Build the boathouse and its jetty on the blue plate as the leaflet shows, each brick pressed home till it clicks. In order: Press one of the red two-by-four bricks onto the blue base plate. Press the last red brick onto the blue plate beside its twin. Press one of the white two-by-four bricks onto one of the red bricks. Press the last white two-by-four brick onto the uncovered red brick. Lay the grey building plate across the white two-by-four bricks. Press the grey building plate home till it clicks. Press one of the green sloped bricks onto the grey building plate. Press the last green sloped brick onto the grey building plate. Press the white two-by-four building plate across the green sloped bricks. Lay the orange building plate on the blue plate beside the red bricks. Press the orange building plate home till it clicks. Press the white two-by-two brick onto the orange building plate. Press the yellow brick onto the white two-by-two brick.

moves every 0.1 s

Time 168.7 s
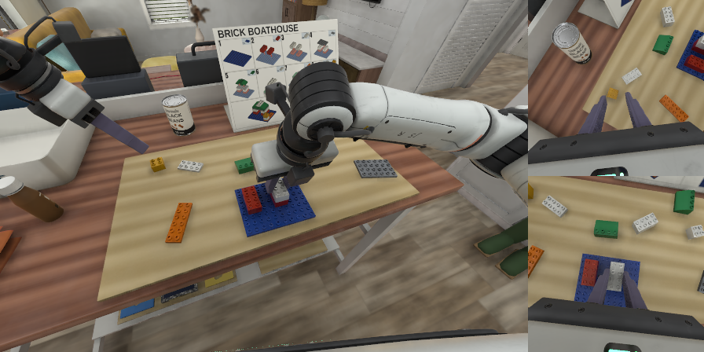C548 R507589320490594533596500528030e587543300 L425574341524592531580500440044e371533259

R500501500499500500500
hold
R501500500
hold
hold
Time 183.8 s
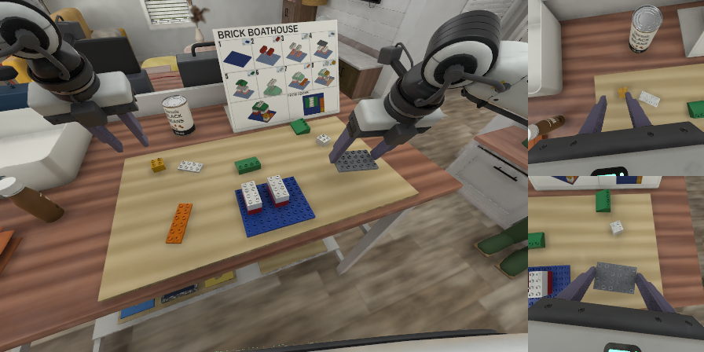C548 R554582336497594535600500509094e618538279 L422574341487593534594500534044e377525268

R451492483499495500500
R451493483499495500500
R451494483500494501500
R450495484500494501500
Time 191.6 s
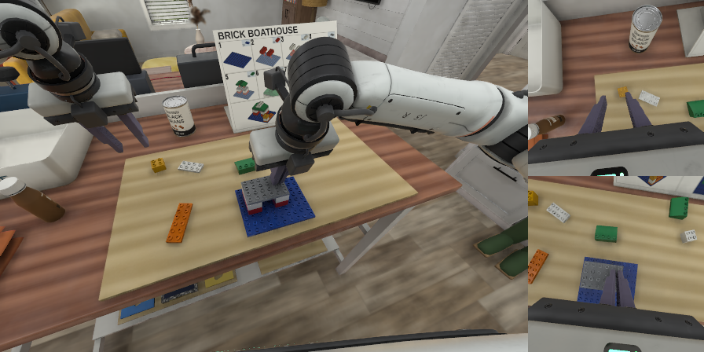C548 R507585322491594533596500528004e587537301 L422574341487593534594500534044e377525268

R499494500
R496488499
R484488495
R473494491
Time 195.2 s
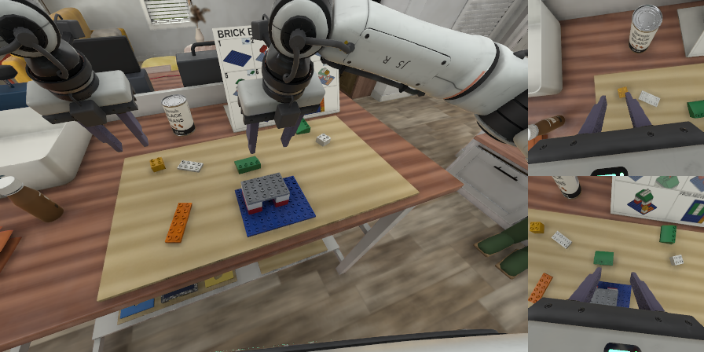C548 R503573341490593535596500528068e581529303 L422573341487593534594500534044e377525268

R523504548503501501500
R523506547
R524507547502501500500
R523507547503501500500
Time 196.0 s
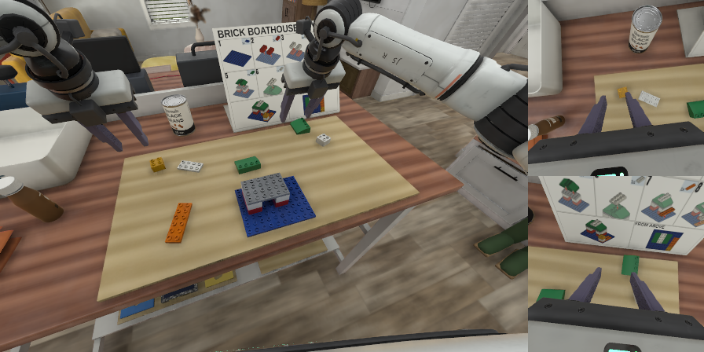C548 R525580381489591540597500526068e584534302 L422573341487593534594500534044e377525268

R519512541502500500500
R516514534503500500500
R509516521
R503515509
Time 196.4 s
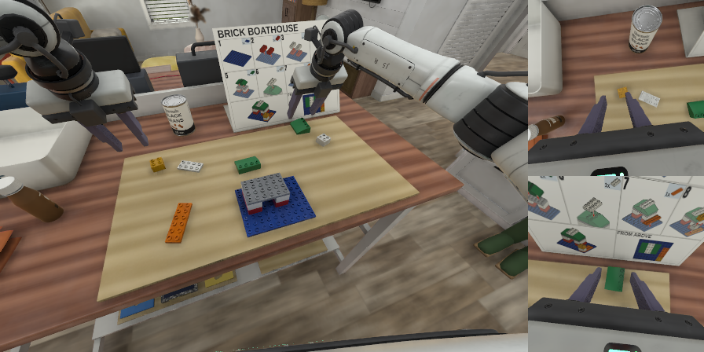C548 R531587394489590542596500526068e580537303 L422574341487593534594500534044e377525268

R499509502
hold
hold
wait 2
R500505499
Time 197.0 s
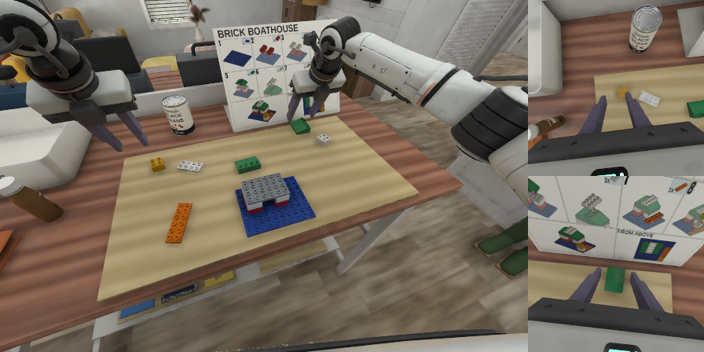C548 R531588394489590543597499526068e580538303 L422574341487593534594500534044e377525268

R500511499500501501500
R500514499
R500514499
R500513500
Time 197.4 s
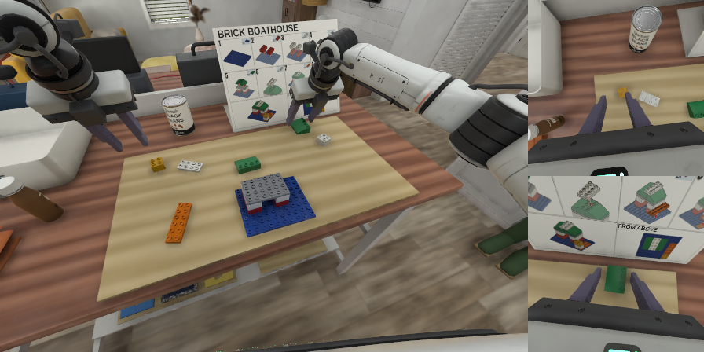C548 R531593393489590543597500525068e581540303 L422574341487593534594500534044e377525268

R500510500
R500506500
hold
hold
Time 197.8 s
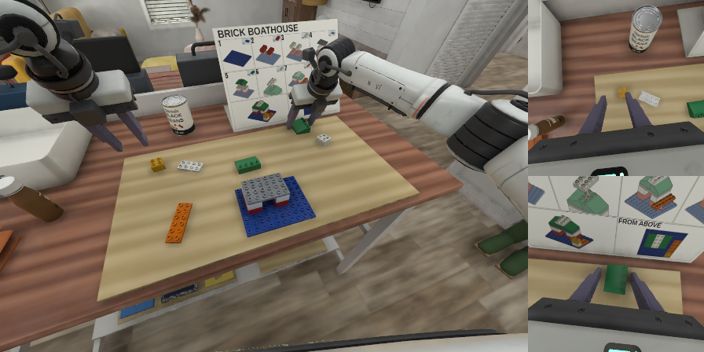C548 R531596393489590543597500525068e581542303 L422574341487593534594500534044e377525268

R500500500500500500460
R500500500500500500460
R500500500500500500460
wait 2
R500500500500500500460
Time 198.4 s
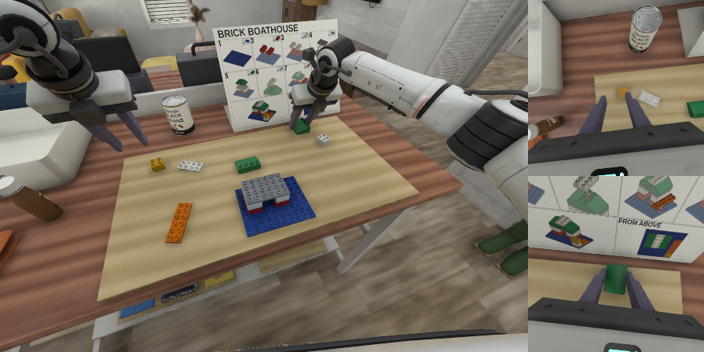C548 R531596393489590543597500525046e581542303 L422574341487593534594500534044e377525268

R500500500500500500490
R500500500500500500490
R500500500500500500490
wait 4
R500491499
R499482497
R494473488
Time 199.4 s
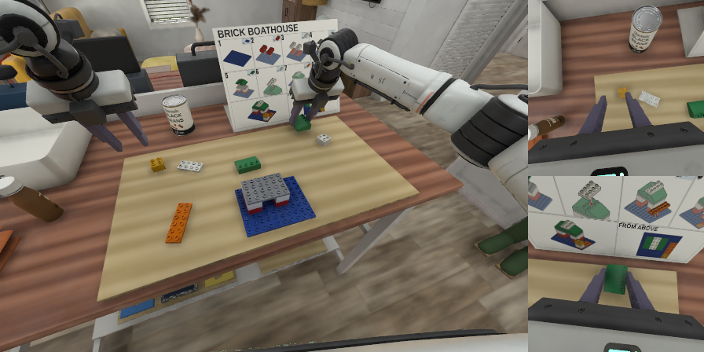C548 R530591392489590543597500525046e581540303 L422574341487593534594500534044e377525268

R489471478
R484476465
R480483456499499500500
R478488453
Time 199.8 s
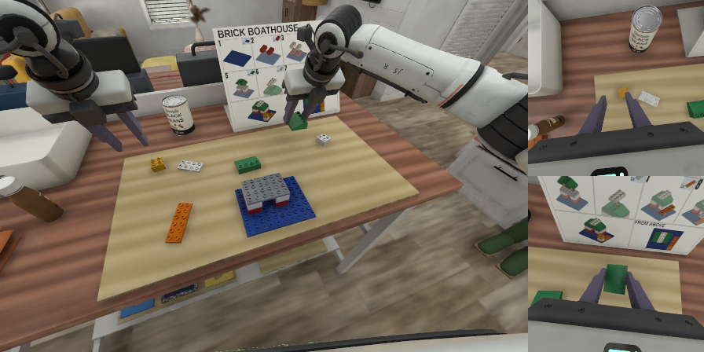C548 R523581376489589543597500526046e587536301 L422574341488593534594500534044e377525268

R477489452499499500500
R477490451
R477491451499499500500
R476492452
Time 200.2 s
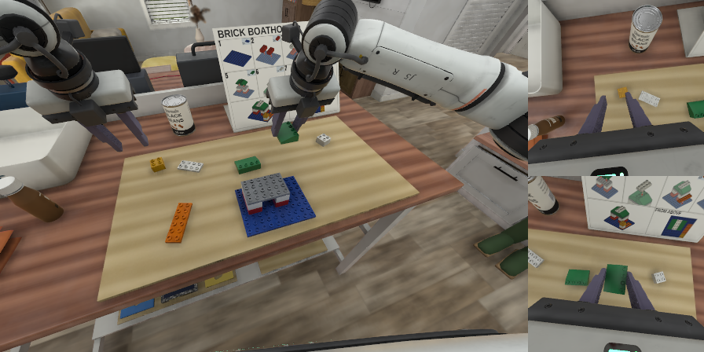C548 R514577358488589543596500527046e589534300 L422574341488593534594500534044e377525268

R476493451
R476495451499499500500
R476496451e485492505
R476497451e481492506
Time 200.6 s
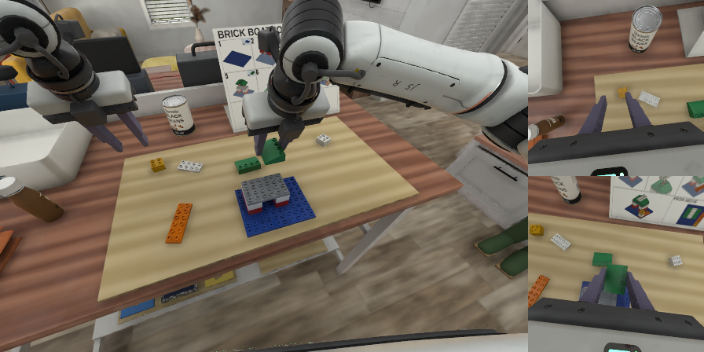C548 R502575334488589543596500528046e584532302 L422574341487593534594500534044e377525268

R477498452e479492506
R480504458499499500500
R485511467
R491516481
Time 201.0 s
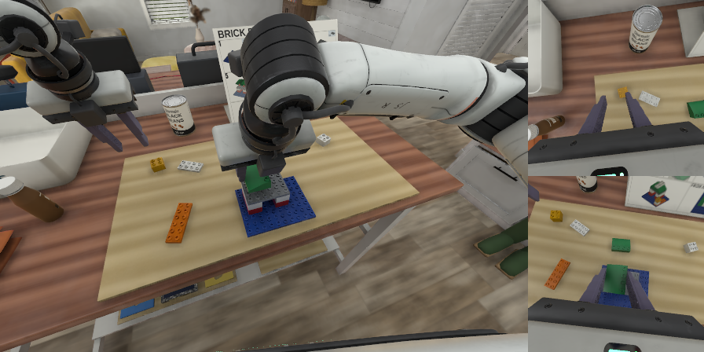C548 R494577318488590543596500528046e575530304 L422574341487593534594500534044e377525268

R497517493
R499511499
hold
hold
hold
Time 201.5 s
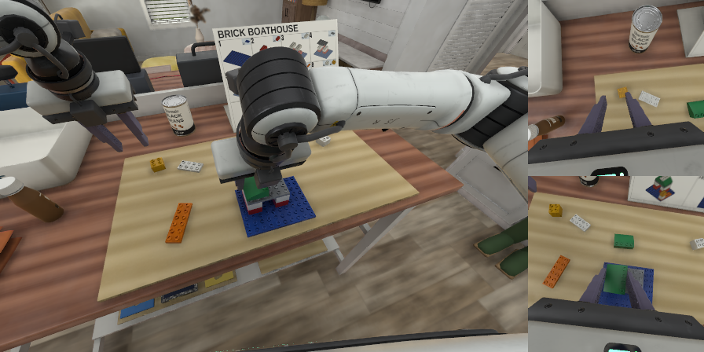C548 R493581317487590542596500529046e574533305 L422574341487593534594500534044e377525268

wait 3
R501502501
R501503501
R501505500
R500505500
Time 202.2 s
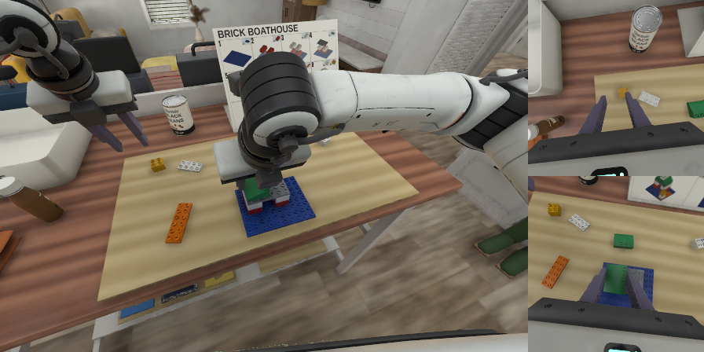C548 R494582318487590542596500529046e575533304 L422574341487593534594500534044e377525268

hold
hold
hold
R500505500
R500509500
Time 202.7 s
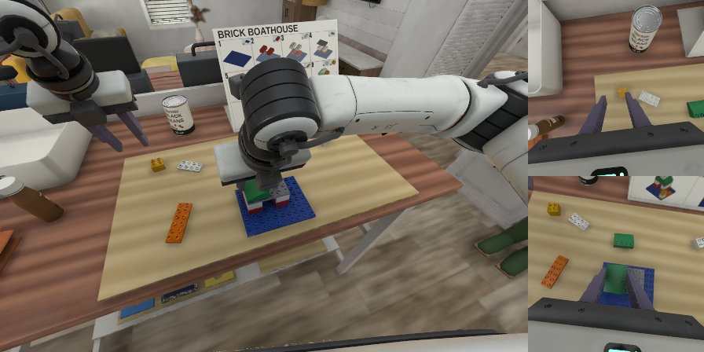C548 R493583318487589543596500528046e575534305 L422574341487593534594500534044e377525268

R500512500499500499500
R500514500
R500517500497500499500
R500519500
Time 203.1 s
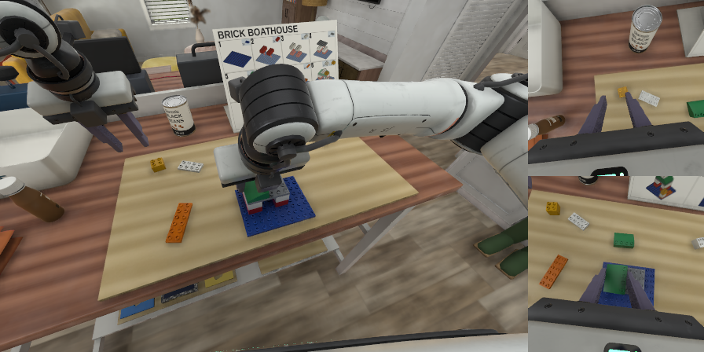C548 R493584318487590543596500528047e575535305 L422574341487593534594500534044e377525268

R500517500497500499500
R500518500
R500519500
R500520500
hold
